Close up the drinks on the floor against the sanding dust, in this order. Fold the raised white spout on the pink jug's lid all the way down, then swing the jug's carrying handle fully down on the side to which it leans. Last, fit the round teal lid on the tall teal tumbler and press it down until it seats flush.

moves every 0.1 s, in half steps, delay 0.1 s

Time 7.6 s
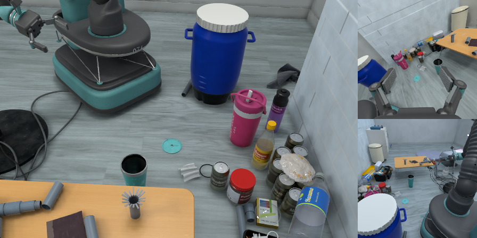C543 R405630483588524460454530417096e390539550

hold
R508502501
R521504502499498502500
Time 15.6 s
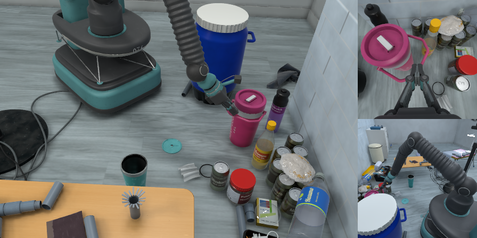C543 R558703476566575497495500400000e484582519

R503568508
R508564514
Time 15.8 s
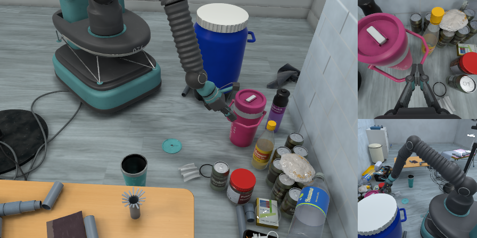C543 R558711476566575497495501400000e486588518

R510556519
R511550521
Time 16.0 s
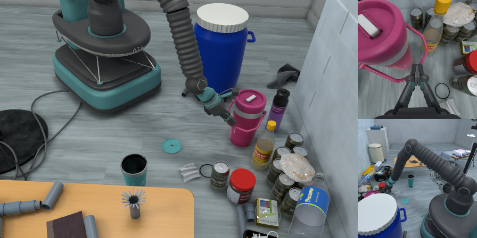C543 R559717478566575497494500400000e488592517

R512540524
R512536524
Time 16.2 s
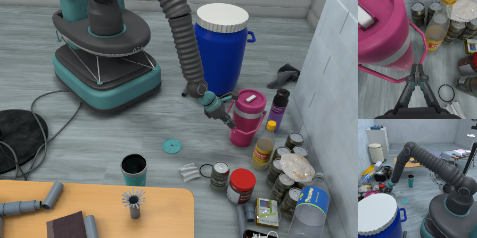C543 R560722480566575497494500400000e490596518

R511526517
R506520511
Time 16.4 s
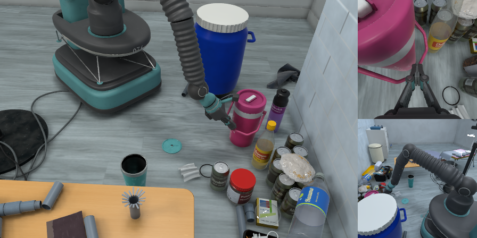C543 R562726482566575497494500400000e492598518

R504508506
hold
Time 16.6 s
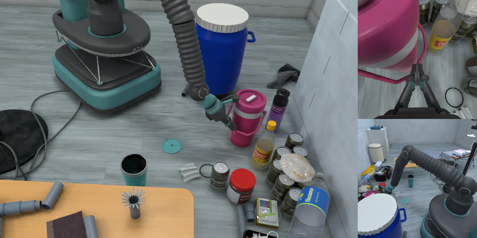C543 R562727483566575496494500400000e492598518

R500504504500498500500
hold
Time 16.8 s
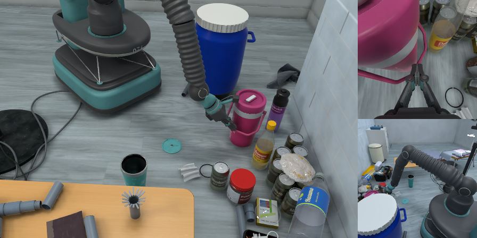C543 R562727483566575496494500400000e492598518

hold
R499494502
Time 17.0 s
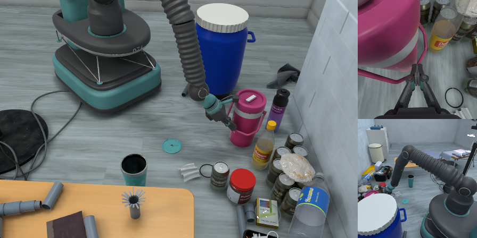C543 R562727483566575496495500400000e492598518

R492482499
R469470492
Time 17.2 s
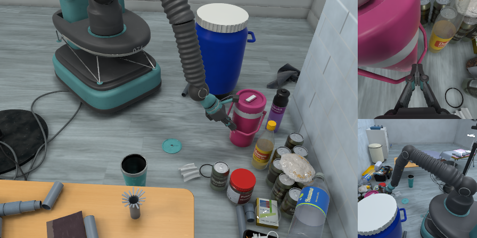C543 R562726483566575497495500400000e492597518

R440464488500502500534
R416472491500506500500
